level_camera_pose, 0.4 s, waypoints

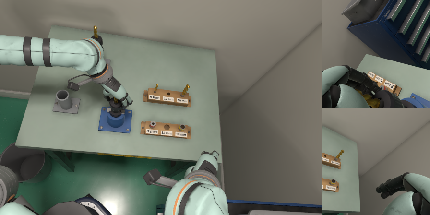R 169 520 81, 0 100 0, 67 0 75, 81, tips 13 -10 103, 18 89 104, 3 90 105. L -18 708 324, -1 100 1, -92 -1 38, 39, tips 14 -14 104, 18 -67 106, 3 -65 105. Base. Camera 875, 17 90 40, 98 -18 0
R542630270500600500567500575081t500500500i500500500m500500500 L495677331499600501408499538039t500500500i500500500m500500500 B500500500

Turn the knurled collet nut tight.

L495677331500600500412500453047t499504500i500498500m500496500
